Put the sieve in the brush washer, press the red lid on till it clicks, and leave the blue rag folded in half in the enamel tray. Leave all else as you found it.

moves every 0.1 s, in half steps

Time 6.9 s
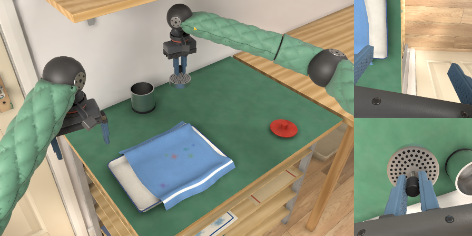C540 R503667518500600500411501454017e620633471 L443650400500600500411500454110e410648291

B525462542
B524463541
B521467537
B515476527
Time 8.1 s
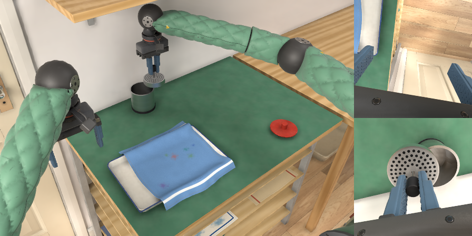C540 R478669521500600499418499442017e600633488 L440650395500600500418500442110e423647282

R432518496
R455524496
R482530499
R501536502
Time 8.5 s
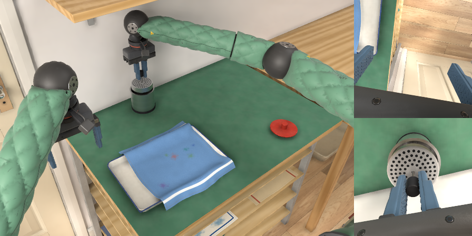C540 R468675521500600500418500442017e589634483 L440650395500600500418500442110e423647282

R504542499
R504554499
R503560500
R503560500
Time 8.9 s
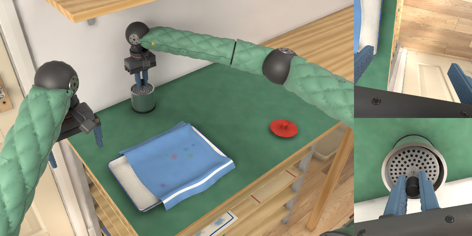C540 R468686521500600500418499442017e589639483 L440650395500600500418500442110e423647282

R503554498
R504540499 L504496499
R504524499500500500517
R504510499
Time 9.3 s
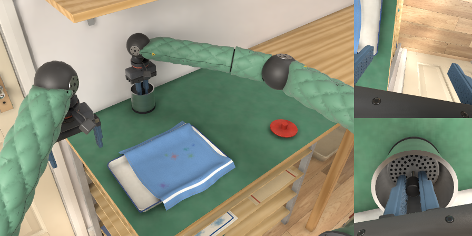C540 R468695521500600499418500442023e590644482 L440650395500600500418500442110e423647282

hold
R502498499
hold
hold
hold
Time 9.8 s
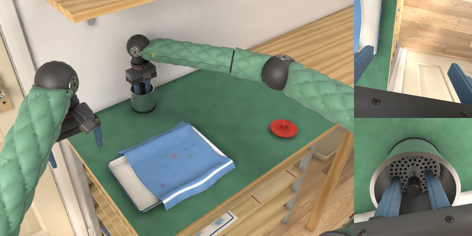C540 R468696521500600500418500442034e589644482 L440650395500600500418500442110e423647282

R503468498
R506440498
R518416494
R538412487501500502504
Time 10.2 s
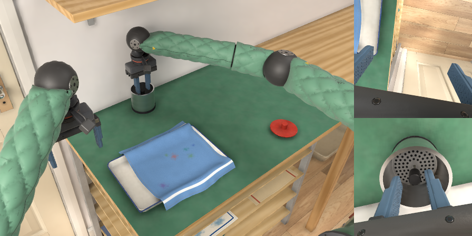C540 R469686520500600500418500442034e591639484 L440650395500600500418500442110e423647282

R572442479
R599476472e587522540
R612498469e599532539
R612502467497500500504
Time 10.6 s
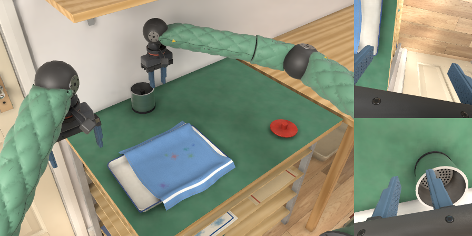C540 R486678515499600501418500442038e611640492 L440650395500600500418500442110e423647282

R615506464
R611506462
R611508465
R614510465499500498503
